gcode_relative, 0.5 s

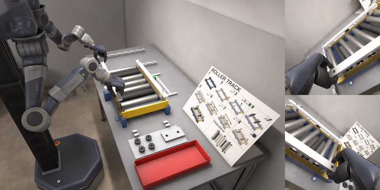R 400 -278 169, 1 1 -100, 100 1 1, 9, tips 16 30 124, 16 63 125, 7 45 62, -10 43 56, -22 42 51. L 398 114 170, 0 1 -100, -100 0 0, 9, tips 15 -30 124, 15 -63 125, 7 -45 63, -10 -42 56, -22 -42 51. Base. Camera 233 -1084 794, 28 74 -61, 93 -36 -1

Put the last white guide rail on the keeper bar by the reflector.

T1 G91 G1 X1.5 Y0.8 Z-11.4 A-0.3 B0.7 C0.0 S0.0
T2 G91 G1 X2.9 Y1.3 Z-10.1 A0.3 B0.3 C-0.5 S0.0
T2 M100 (thumb) 1.7 0.1 0.0
T2 M100 (ring) 0.4 -1.5 -1.5
